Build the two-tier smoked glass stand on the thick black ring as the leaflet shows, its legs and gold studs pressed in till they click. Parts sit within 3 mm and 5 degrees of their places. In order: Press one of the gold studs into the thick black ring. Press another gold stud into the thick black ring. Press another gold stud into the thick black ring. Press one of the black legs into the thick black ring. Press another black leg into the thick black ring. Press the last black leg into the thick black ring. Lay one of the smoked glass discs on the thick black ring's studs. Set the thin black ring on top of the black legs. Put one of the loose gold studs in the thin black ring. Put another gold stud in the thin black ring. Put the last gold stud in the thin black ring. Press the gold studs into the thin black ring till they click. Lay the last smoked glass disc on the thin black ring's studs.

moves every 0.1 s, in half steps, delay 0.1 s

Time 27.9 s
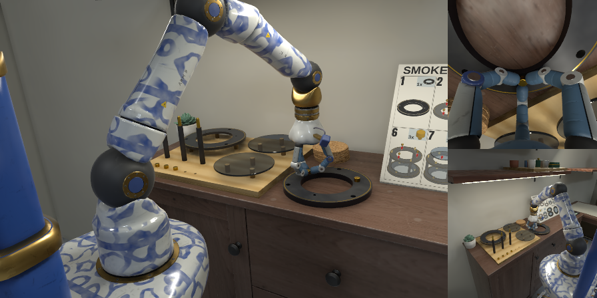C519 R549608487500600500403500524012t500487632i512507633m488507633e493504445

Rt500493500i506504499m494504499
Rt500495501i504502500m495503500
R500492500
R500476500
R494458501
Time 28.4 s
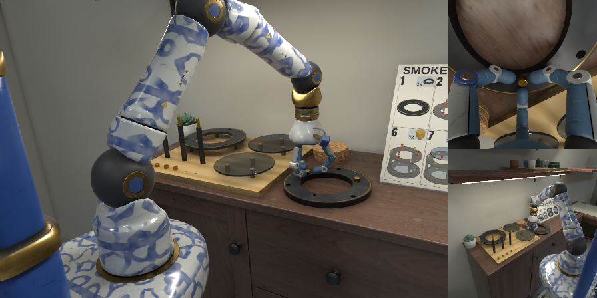C519 R549607487500600500403500524025t500480633i518510632m482510633e492503445

R475444503m501500500
R451444509
R422460514
R404480516
R394494516
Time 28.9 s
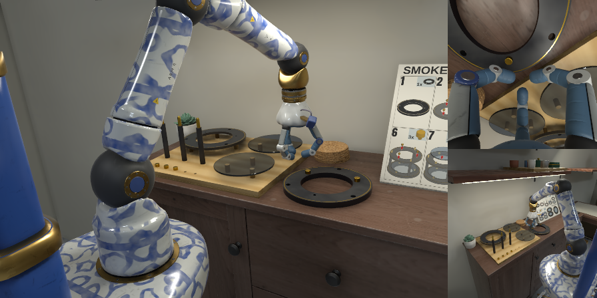C519 R540596488500600500403500524024t500480633i518510633m483510633e484497441

R393498518
R391500518
R394500516
R394500516
R393500518
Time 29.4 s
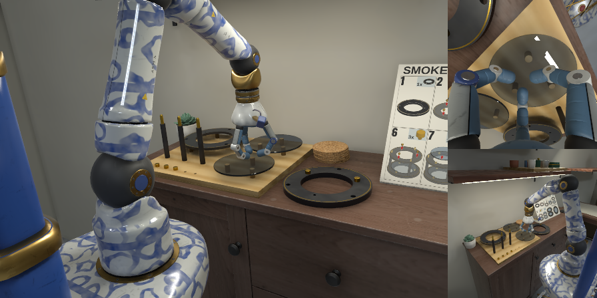C519 R509595493501600501403501524024t500480633i518510633m483510632e468490435

R393500518
R395500523
R396500529
R398500535
R402500546
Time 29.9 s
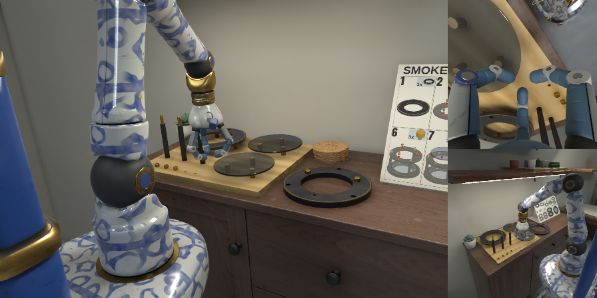C519 R484595499501600500403501524024t500480633i518510633m483510632e461489433

R410506550500498502500
R425516546
R442524536
R465530522
R485530512
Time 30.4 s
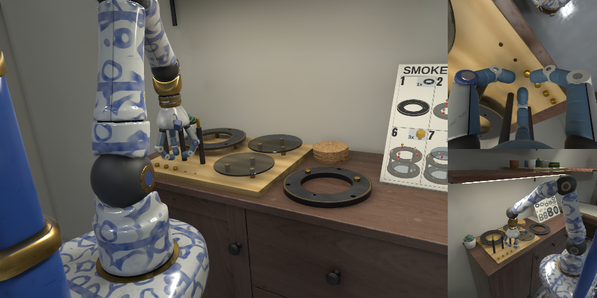C519 R461599511500600500403500523024t500480633i518510633m483510632e459492443

hold
R500504500
hold
hold
R500510500
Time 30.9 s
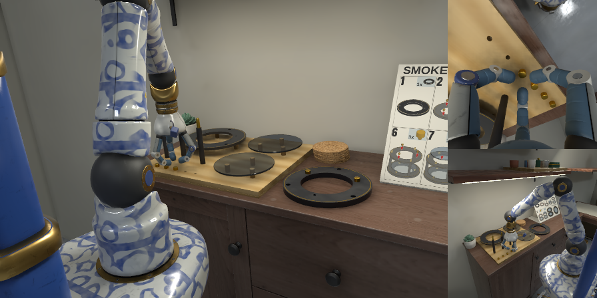C519 R460602512500600500403500523024t500480633i518510633m483510632e460493445

R500522500i499500500
R500526500t500501500
R500520500t500503500i498499500m502498500
R500512500t500505500i496497500m504497500
R500506500t500505500
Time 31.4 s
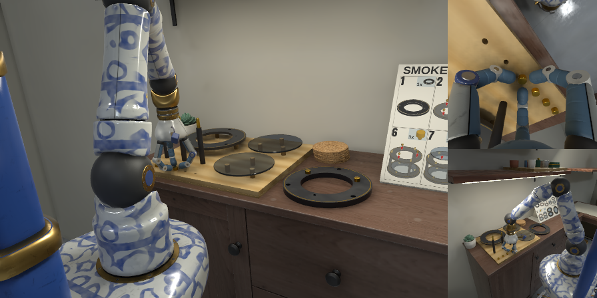C519 R460607512500600500403500523023t500481633i517510633m483510633e460494448

Rt500504500i496497500m504498500
Rt500504500i495498500m504498500
Rt500504500i495498500m504498500
Rt500504500i498499500m502499500
Rt500509492i486492488m514492488
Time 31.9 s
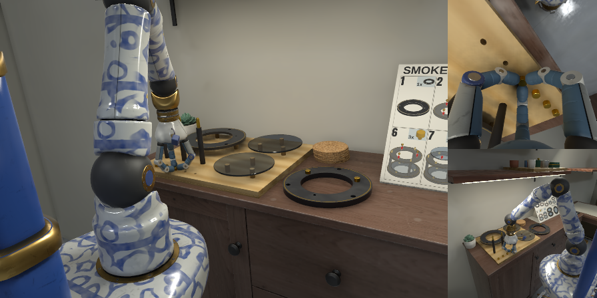C519 R460607512500600500403500523011t500487633i512507633m488507633e460494448

Rt500519483i475485472m526485472
Rt500525473i469482457m531482457
R500488500t500525475i469482459m531482459
R502472498t500524476m531482460
R507456495
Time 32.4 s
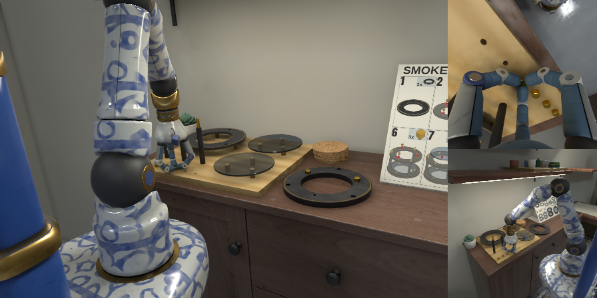C519 R460606512500600500403500523008t500489632i511507632m489507632e460493446

R517448490
R545454471
R574466452
R591482440
R593494438
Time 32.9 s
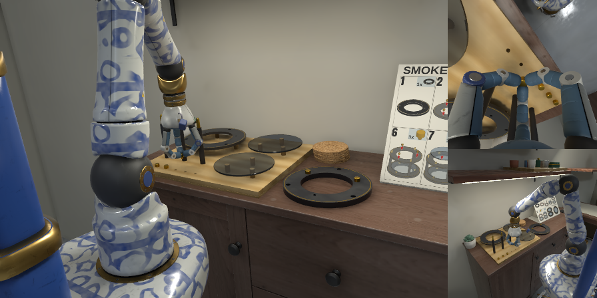C519 R469596506500600501403500523008t500489632i511507632m489507632e460490437

R595500438
R595502438
R595500440
R593500440
R595500438
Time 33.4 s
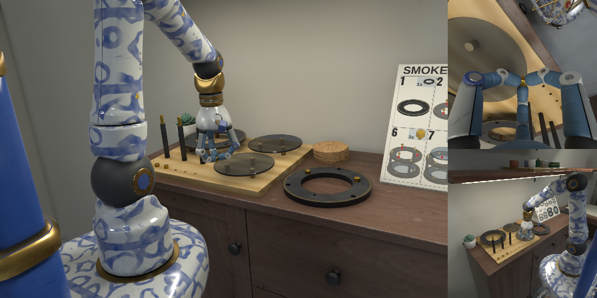C519 R494595489499600501403499523008t500489632i511507632m489507632e462488429

R595500438
R595500440
R595500440
R597500440
R595502440
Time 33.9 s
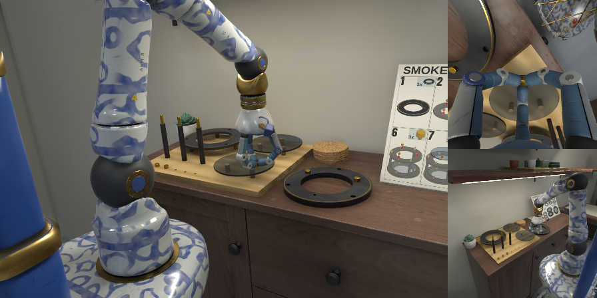C519 R521595472499600500403499523008t500489632i511507632m489507632e470489428

R595502440
R593504442e541516513
R578514450
R558526464
R535534478
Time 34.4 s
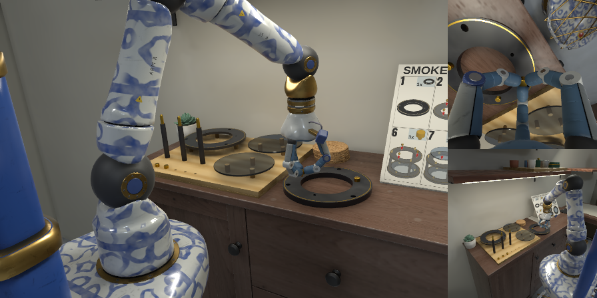C519 R544597457499600500403499523008t500489632i511507632m489507632e481493430

R515532490
R504520498
hold
hold
R498498500
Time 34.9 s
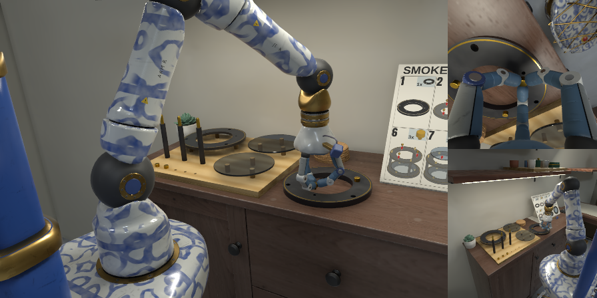C519 R548603455499600500403500523008t500489632i511507632m489507632e484495431

R498502500
R498510500
R498520500
R498522500
R498520500
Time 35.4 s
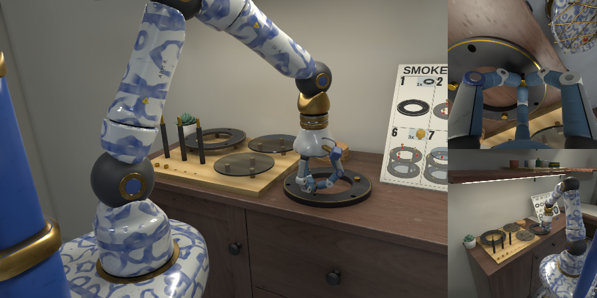C519 R547605455500600500403500523008t500489632i511507632m489507632e485495432

R500512500
hold
hold
hold
R500508500
R498516500
